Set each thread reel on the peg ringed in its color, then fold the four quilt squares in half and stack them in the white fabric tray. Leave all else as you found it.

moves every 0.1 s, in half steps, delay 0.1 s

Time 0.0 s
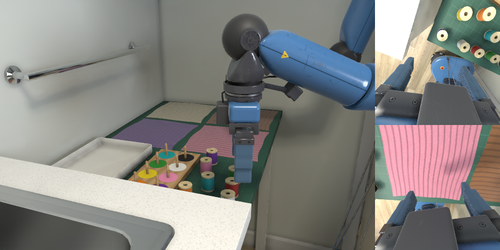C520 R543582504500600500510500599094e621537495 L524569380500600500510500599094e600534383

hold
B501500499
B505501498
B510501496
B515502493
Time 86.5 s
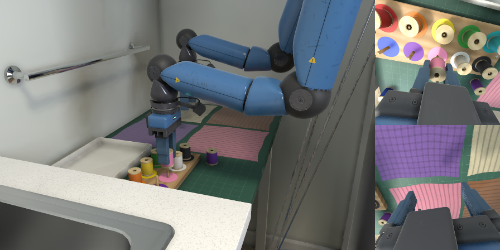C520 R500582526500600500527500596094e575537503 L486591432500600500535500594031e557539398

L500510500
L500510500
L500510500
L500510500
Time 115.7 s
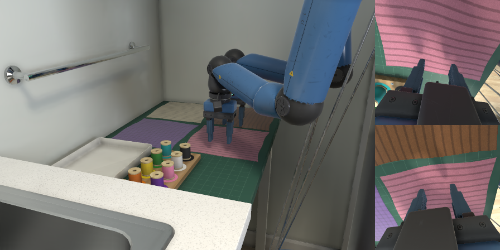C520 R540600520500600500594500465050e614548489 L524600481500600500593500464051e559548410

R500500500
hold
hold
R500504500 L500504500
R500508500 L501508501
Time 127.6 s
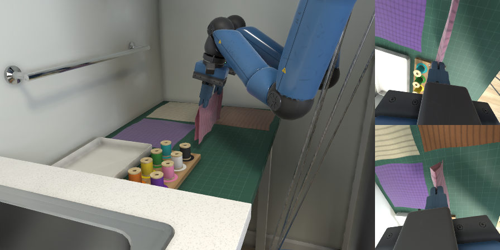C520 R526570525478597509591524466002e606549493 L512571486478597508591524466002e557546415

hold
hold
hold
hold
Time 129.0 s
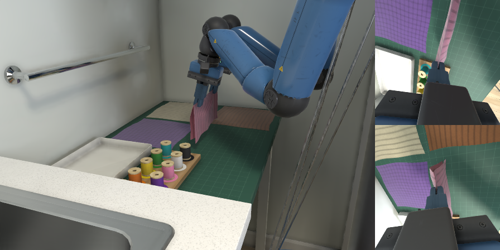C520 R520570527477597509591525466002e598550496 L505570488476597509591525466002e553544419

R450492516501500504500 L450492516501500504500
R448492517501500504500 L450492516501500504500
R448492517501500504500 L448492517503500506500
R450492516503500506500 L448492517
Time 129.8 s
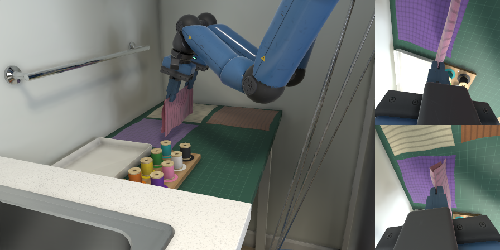C520 R497567534471595510589531466002e579548503 L482567496471595510589531466002e542538429

R448494514 L450492513503500506500
R448492512501500504500 L449492509
R449492506503500506500 L447492504501500504500
R448494499 L446492500503500506500
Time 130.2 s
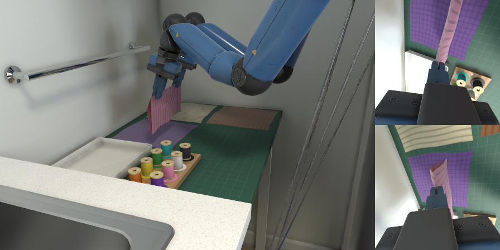C520 R485565537468594512588534467002e571545506 L471565498468594512588534467002e536534432

R448494493501500504500 L448494493503500506500
R450494486503500506500 L448494485501500504500
R453494478 L453494478
R456496472 L455496471503500503500
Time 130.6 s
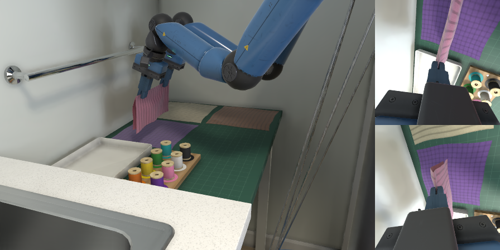C520 R474564535465593513587537467002e563542506 L459564496465593513587537467002e531532432

R459498467 L459498464
R465498461501500501500 L465498461
R468498459 L468500459499500501500
R471500456500500503500 L470500455
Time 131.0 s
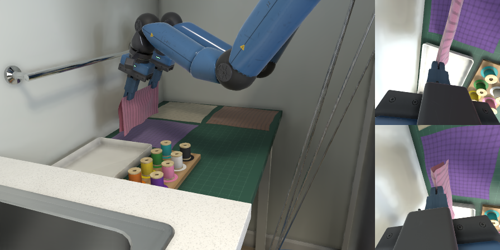C520 R465564527465593514587538467002e557540504 L450564488465592514587538467002e528532428

R473498455 L473500455500500503500
R473500455 L473500455
R473500455501500501500 L473498455
R473500455 L473500455
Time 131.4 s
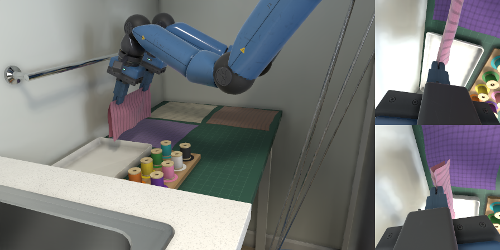C520 R459564517464592514586538467002e554538500 L444564478463592514586539467002e526533424

R473500455 L473500455
R474500456 L473500455500500503500
R473500455500500503500 L474500453
R473500455 L474500453
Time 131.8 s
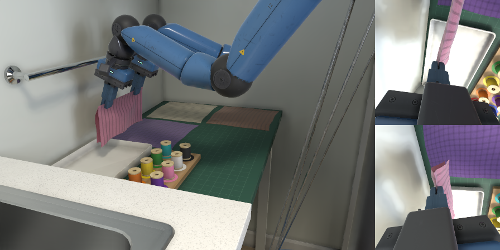C520 R452564507463592514586539467002e549536497 L438564468463592514586540467002e524534419

R473498455 L473500455501500501500
R473498455 L470500455
R473500455 L473500455
R474500456501500501500 L473498455
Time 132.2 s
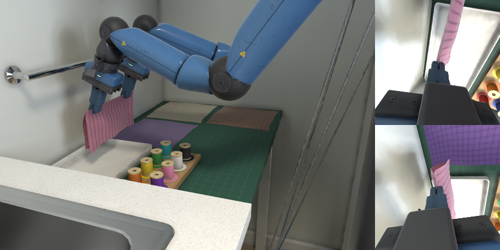C520 R446564496463592514586540467002e544532492 L431564458462591515585540467002e522534415

R474500456 L473500455500498503500
R473500455 L473500455
R473498455500500503500 L473500455
R473500455 L473500455
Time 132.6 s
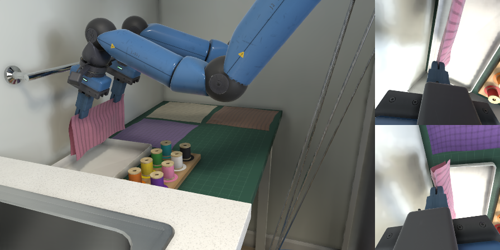C520 R440565486462591515585541467002e539528488 L425565448461591514585541468002e519533411

R474502456 L473502455501500501500
R471504459500500503500 L470504457
R468514467501498504500 L466514466501500504500
R466524477503498506500 L466524477501500507500
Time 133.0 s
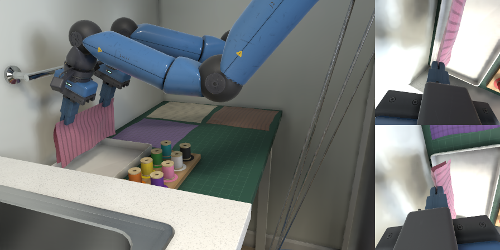C520 R434566477461591515585542468002e534523483 L419566439461591515585542468002e516532407

R471530491503500506500 L471530491501500507500
R476530503503500506500 L477528502
R484522506501500504500 L484522506501500504500
R491514505 L490514504
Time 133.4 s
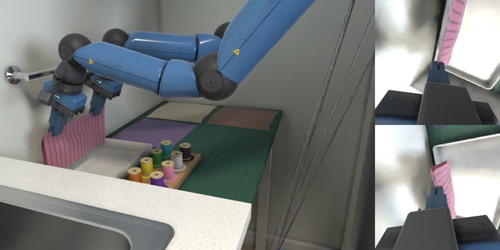C520 R427572475457589516583546469002e530519482 L412572437457589516583545468002e514531407

R497506503500500503500 L496506501
hold
R501500501
hold
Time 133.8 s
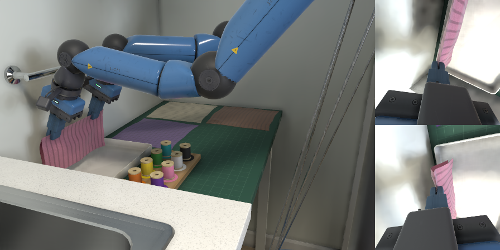C520 R426574476456588516583547469002e531519482 L411574437456588516583547469002e514530407

hold
hold
hold
hold
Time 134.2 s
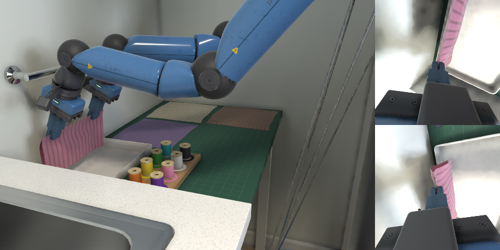C520 R426574476456588516583547469002e530519482 L411574437456589516583547469002e514530407

R503502500 L503502500
R503506500 L504506499
R506512500 L506510497501500501500
R509514498 L507514496
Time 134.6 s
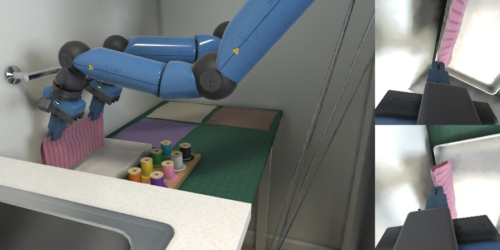C520 R427575476456588516583547469002e531520482 L412575437456588517583547469002e515531407

R510518496 L512518495
R513520496 L514520495
R517520495 L516520494
R517518495 L516520494
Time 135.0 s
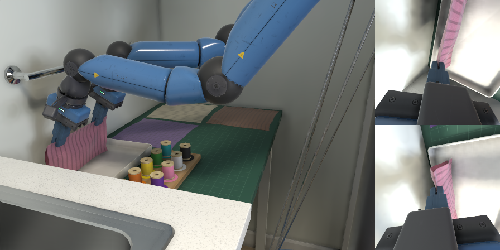C520 R430580475456588516583547469002e534522482 L415579436456588517582547469002e518534406

R517518495 L517520492
R519520494 L517518492
R519518494 L517518492
R519518494501502499500 L517518492
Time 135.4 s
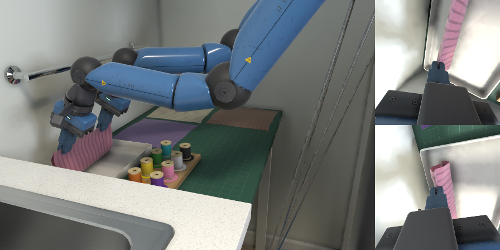C520 R434584473456588516583547469002e537525482 L419584435456588517583547469002e522536404

R519520494 L517518492
R519520494 L519520491
R519520494 L517520492
R519518494 L517520492499500499500
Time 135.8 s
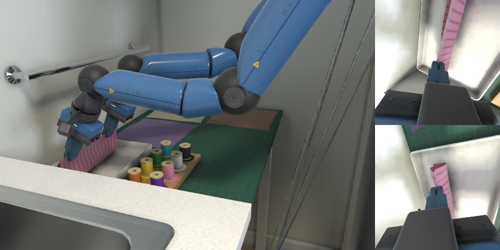C520 R438588472457589517583546468002e540528482 L423588433456588517583547469002e526539403

R519518494499500499500 L517518492
R519520494 L517518492
R516518494 L517518492
R517518492 L517518492
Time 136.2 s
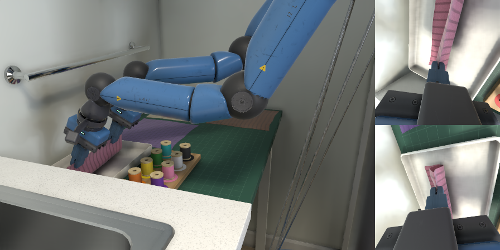C520 R441593470457589516583546468002e543530481 L427592432457589517583546469002e530541402

R519520494 L517520492499500499500
R519520494500500497500 L517520492
R517518495 L517520492499500499500
R519520494 L519520494
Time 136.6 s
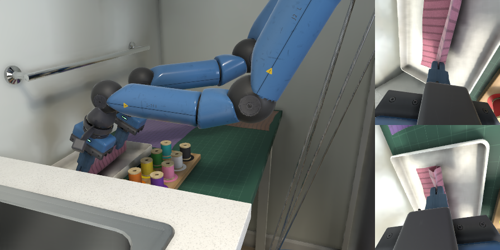C520 R445597469459590516584544468002e546532481 L431597430458589516583545468002e533542401

R519520494499500499500 L519518494500500497500
R519518494 L517518492499500496500
R516516494500500497500 L516518494
R514514495500500497500 L513514494
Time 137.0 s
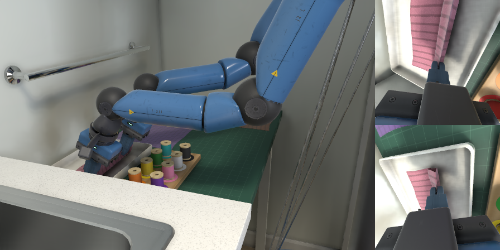C520 R449601467460590516584543468002e548534481 L434601429460590516584543468002e536543400

R510510496 L509510495
R507506499 L506506497
R503502500 L504504499499500499500
hold
